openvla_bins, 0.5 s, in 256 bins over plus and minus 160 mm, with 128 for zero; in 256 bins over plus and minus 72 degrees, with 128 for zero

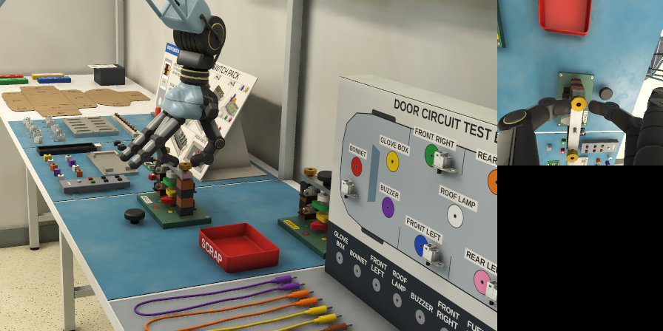R -137 -2 1517, -13 96 23, -88 0 -48, 26, tips 0 -26 158, 30 123 159, 0 24 161, -30 122 159. Base. Camera 564, 4 -96 -28

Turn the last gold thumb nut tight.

128 128 128 128 127 127 30 128 132 128 128 128 128 128 124 128 128 127 129 128 128 128
